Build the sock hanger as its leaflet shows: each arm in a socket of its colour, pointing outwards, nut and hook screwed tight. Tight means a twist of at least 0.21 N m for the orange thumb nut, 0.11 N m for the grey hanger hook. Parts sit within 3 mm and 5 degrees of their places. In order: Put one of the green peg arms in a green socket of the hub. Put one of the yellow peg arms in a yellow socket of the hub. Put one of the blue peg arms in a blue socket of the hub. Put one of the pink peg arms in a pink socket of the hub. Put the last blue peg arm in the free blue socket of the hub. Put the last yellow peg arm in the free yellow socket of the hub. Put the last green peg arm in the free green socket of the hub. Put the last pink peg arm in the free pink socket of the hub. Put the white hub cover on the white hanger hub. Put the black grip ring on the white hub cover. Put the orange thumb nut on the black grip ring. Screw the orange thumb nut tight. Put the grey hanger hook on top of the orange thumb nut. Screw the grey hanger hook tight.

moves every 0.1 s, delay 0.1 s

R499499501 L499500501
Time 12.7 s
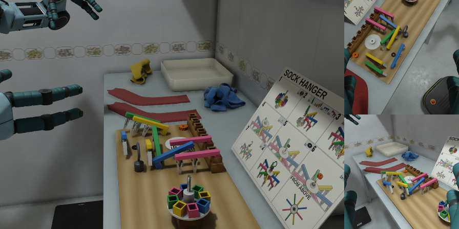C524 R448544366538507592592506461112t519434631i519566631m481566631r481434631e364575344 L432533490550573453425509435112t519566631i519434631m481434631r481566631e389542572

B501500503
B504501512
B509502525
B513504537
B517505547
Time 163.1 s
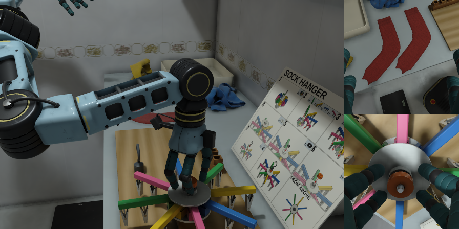C524 R508603393500600499535501594036t518474631i519526631m481526631r481474631e435557373 L418533564568573497485509402112t519566631i519434631m481434631r481566631e332542599

R500499501501425500500
R499499500500425500500
R499498498500425500500e499494498
R499498498500425500500
R499499499500425500500e501498500
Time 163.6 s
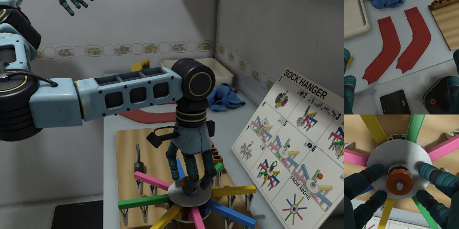C524 R508602393500600500437500577036t518474631i519526631m481526631r481474631e435550371 L418533564568573497485509402112t519566631i519434631m481434631r481566631e332542599

R499499500500425500500
R499499500500425500500e501498500
R498499500500425500500
R498499500500425500500e498499499
R498499500500425500500
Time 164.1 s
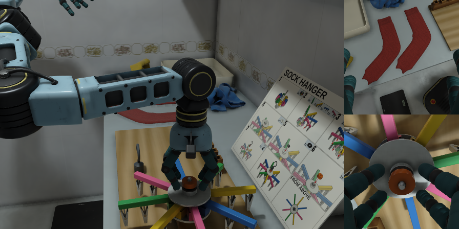C524 R508602393499600500401499484036t518474631i519526631m481526631r481474631e435549371 L418533564568573497485509402112t519566631i519434631m481434631r481566631e332542599

R499499500500425500500e501498500
R499499500500425500500
R499499500501425500500e501498500
R499499500501425500500
R499499500501425500500e500499500
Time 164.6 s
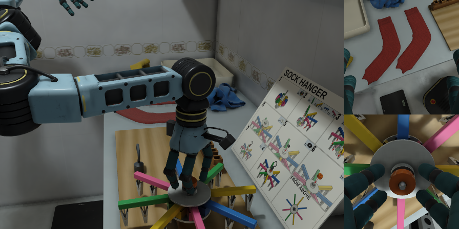C524 R508602393499600500464500407036t518474631i519526631m481526631r481474631e435548370 L418533564568573497485509402112t519566631i519434631m481434631r481566631e332542599

R499500500500425500500
R499500500500425500500
R499500500500425500500e499497499
R499499500501426500500
R499499500501426500500e500500500
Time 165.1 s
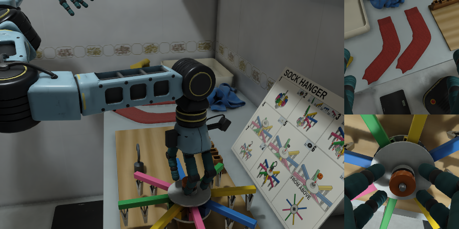C524 R508603393500600500563500422036t518474631i519526631m481526631r481474631e435547370 L418533564568573497485509402112t519566631i519434631m481434631r481566631e332542599

R499499500500425500500
R499499500500435500500
R498499500500457500500e500500500
hold
hold
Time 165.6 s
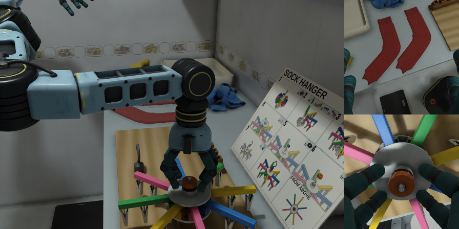C524 R508602393500600500599500488036t518474631i519526631m481526631r481474631e435546370 L418533564568573497485509402112t519566631i519434631m481434631r481566631e332542599

hold
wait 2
Rt500504500i500496500m500495499r500504500
Rt500505500
Ri500495500m500495500r500504500
Rt500505500i500496500m500496500r500504500
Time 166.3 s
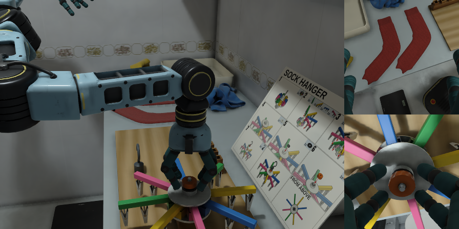C524 R508602393500600500599500489029t518478631i519523631m481522631r481477631e435546370 L418533564568573497485509402112t519566631i519434631m481434631r481566631e332542599

Rt500505500i500496500m500496500r500504500
Ri500496500m500495500r500504500
Rt500505500i500496500r500504500
Rt500505500i500496500m500496500r500504500
Ri500496500m500496500r500504500
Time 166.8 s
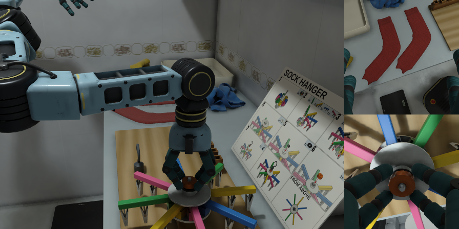C524 R508602393500600500599500489017t518484631i519518631m481517631r481482631e435546370 L418533564568573497485509402112t519566631i519434631m481434631r481566631e332542599

Rt500505500i500496500m500496500r500504500
R499499500i500496500m500498500r500504500
Ri500501500m500501500r500504500
Rr500502500
Rt500504498i500494498m500492497r500506498
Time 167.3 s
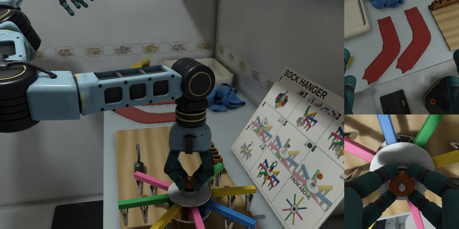C524 R508602393500600500599500489008t518489631i519514631m481516631r481486631e435546370 L418533564568573497485509402112t519566631i519434631m481434631r481566631e332542599

R499500500500502500500t500509496i500486495m500484494r500512495
R499500499500521500500t500512494i500480491m500478490r500518491
R499500499500544500500i500484492m500480491e499502500
R499500499500562500500t500506497i500491496m500488495r500510495
R499500499500571499500t500507497i500490495m500487494r500511495e501504501
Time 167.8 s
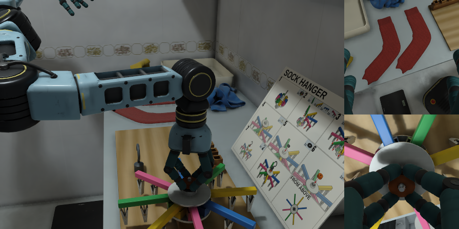C524 R508603393500600500593500463000t519493629i519509629m481511630r481489630e435547370 L418533564568573497485509402112t519566631i519434631m481434631r481566631e332542599

R499500499500574499500t499508497i500488495m500485494r500513494
R499500499500575499500t499509496i500486494m500483493r500516493e498504500
R499500499500575500500
R499500500500576500500m500484492e501503501
R499500500500576500500i500487493
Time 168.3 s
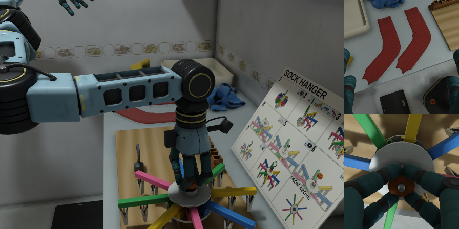C524 R508603392500600500516500401000t519493629i519508629m481510630r481489630e435547370 L418533564568573497485509402112t519566631i519434631m481434631r481566631e332542599

R499500500500576500500e500504501
R499500500500575500500
R499500500500575500500e501504501
R499500500499576500500
R499500500499576500500e500505501
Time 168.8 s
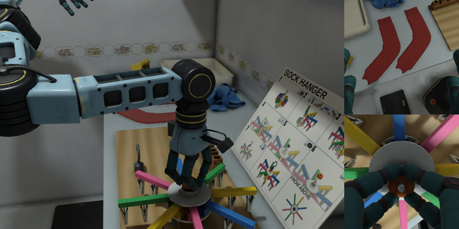C524 R508603392500600500422500437000t519493629i519508629m481510630r481489630e435549370 L418533564568573497485509402112t519566631i519434631m481434631r481566631e332542599

R499500500500576500500
R499500500500575500500
R499500500500575500500e500504501
R499500500500576500500
R500500500500576500500e500505501
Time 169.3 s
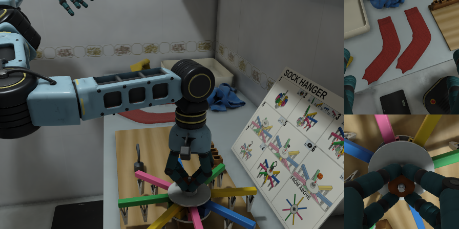C524 R508603392500600500407500536000t519493629i519508629m481510630r481489630e434550371 L418533564568573497485509402112t519566631i519434631m481434631r481566631e332542599

R500500500500576500500
R500500500500576500500e500504501
R499500500500576500500
R499500500500576500500e501506502
R499500499500575500500
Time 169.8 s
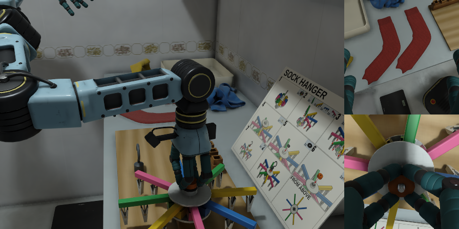C524 R508603392500600500485500599000t519493629i519508629m481510630r481489630e434551371 L418533564568573497485509402112t519566631i519434631m481434631r481566631e332542599

R499500499500575500500e501506502
R499500499500573500500
R499500500500555500500
hold
hold
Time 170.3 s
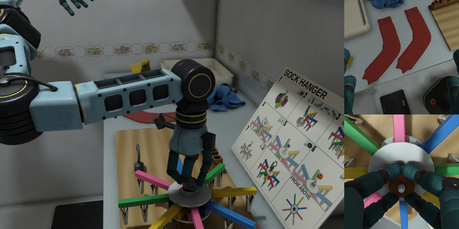C524 R508603392500600500571500570000t519493629i519508629m481510630r481489630e435552371 L418533564568573497485509402112t519566631i519434631m481434631r481566631e332542599

Rt499507497i500490495m500487494r500512494
Rt499505498i500492497m500490496r500510496
hold
Rt499504498i500494497m500491496r500509496
Rt499497499i500500499m500498498r500502498
Rt499489501i500509501m500507500r500493500
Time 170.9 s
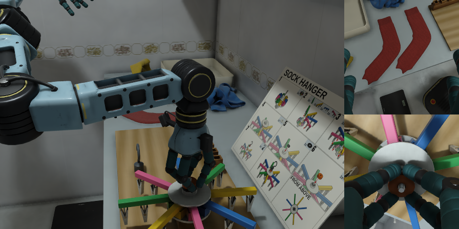C524 R508603392500600500575500566001t519491629i519509629m481511630r481488630e435552371 L418533564568573497485509402112t519566631i519434631m481434631r481566631e332542599

Rt500487502i500513502m500510501r500490501
Rt500487502i500514502m500511501r500489501
Ri500509501r500492501
Rt500498500i500503500m500503500r500497500
hold
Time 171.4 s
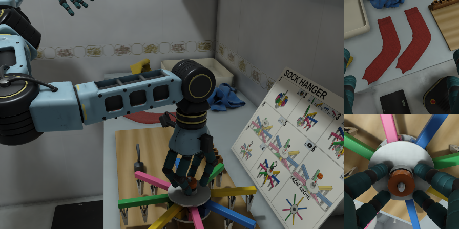C524 R508603392500600500575500566030t519477631i519523631m481523631r481477631e435553371 L418533564568573497485509402112t519566631i519434631m481434631r481566631e332542599

R499499500500490500500i500499500r500501500e500503501
R499499500500467500500
R499499500500445500500e499498499
R499499500500431500500
R499499500500425500500e500497499
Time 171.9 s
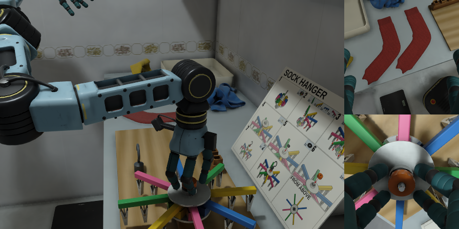C524 R508603392500600500537500593028t519478631i519522631m481522631r481478631e435552371 L418533564568573497485509402112t519566631i519434631m481434631r481566631e332542599

R499499500500423500500
R499499500500423500500e499497499
R499499500500423500500
R498499500500422500500e499497499
R498499500500422500500
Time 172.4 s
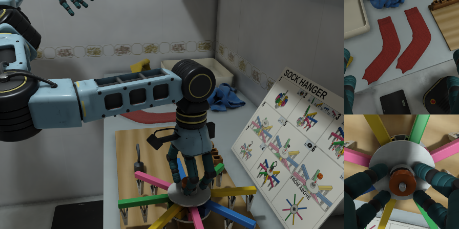C524 R508603392500600500445500583028t519478631i519522631m481522631r481478631e435551371 L418533564568573497485509402112t519566631i519434631m481434631r481566631e332542599

R499499500500422500500e501498500
R499499500500422500500
R499499500500423500500e501498500
R499499500500423500500
R499499500500422500500e499497499
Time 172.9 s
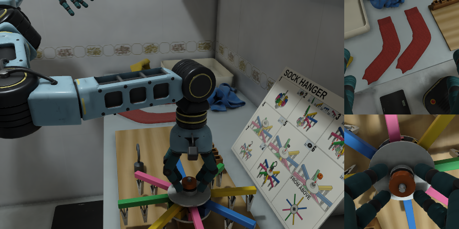C524 R508603392500600500402500479028t519478631i519522631m481522631r481478631e435549371 L418533564568573497485509402112t519566631i519434631m481434631r481566631e332542599

R499499500500422500500
R499499500500422500500e498499499
R499499500501422500500
R499499500501422500500e500500500
R498499500500422500500
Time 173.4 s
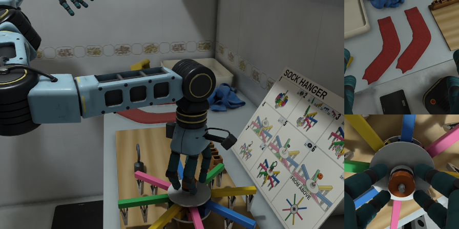C524 R508603392500600500473500404028t519478631i519522631m481522631r481478631e435548370 L418533564568573497485509402112t519566631i519434631m481434631r481566631e332542599

R498499500500423500500
R499499500500423500500e500499500
R499499500501423500500
R499499500501422500500
R499500500500422500500e501498500
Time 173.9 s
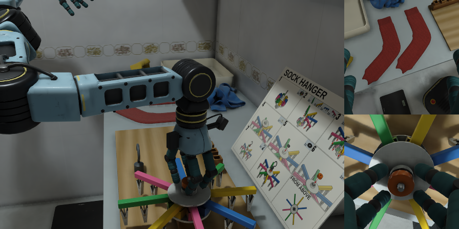C524 R508603392500600500572500430028t519478631i519522631m481522631r481478631e435547370 L418533564568573497485509402112t519566631i519434631m481434631r481566631e332542599

R499499500500422500500
R499499500500433500500
R499499500500456500500
hold
hold
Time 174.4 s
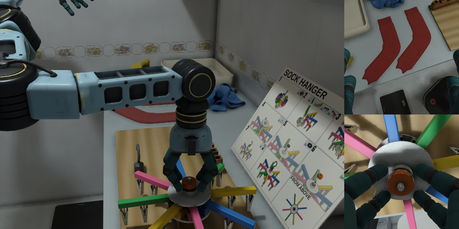C524 R508603392500600500600500503028t519478631i519522631m481522631r481478631e435546370 L418533564568573497485509402112t519566631i519434631m481434631r481566631e332542599

hold
R499499500500499500500
hold
hold
Rt500505500i500496500m500496500r500504500
hold
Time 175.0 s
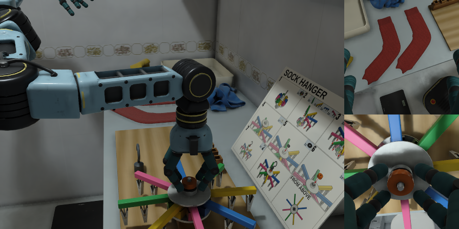C524 R508603392500600500600500506026t519479631i519521631m481522631r481479631e435545370 L418533564568573497485509402112t519566631i519434631m481434631r481566631e332542599

Rt500505500i500496500m500496500
Rt500505500i500496500m500496500r500504500
Rt500505500i500496500m500496500r500504500
Rt500505500i500496500m500496500
Rt500505500i500496500m500496500r500504500
